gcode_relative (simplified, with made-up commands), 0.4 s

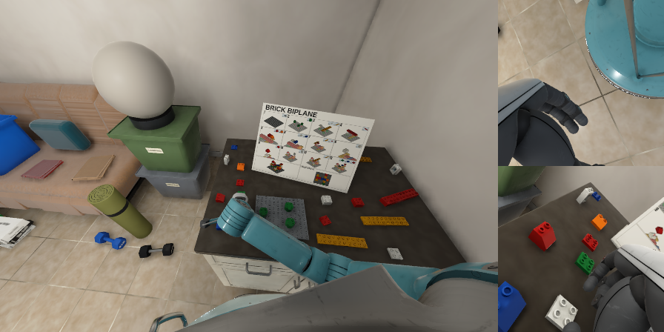R 392 -56 939, 0 0 -100, 94 -34 0, 27, tips 16 17 107, 17 76 108, 6 44 74. L -75 280 557, -69 6 -72, -73 -3 69, 52, tips 15 -13 124, 21 -80 125, 4 -80 125. Base. Head -14 47. Camera 107 -20 1500, 66 -17 -73, -25 -97 0

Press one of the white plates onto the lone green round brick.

T1 G91 G1 X1.0 Y0.2 Z-31.4 A-0.1 B-0.5 C-0.1 S27.4
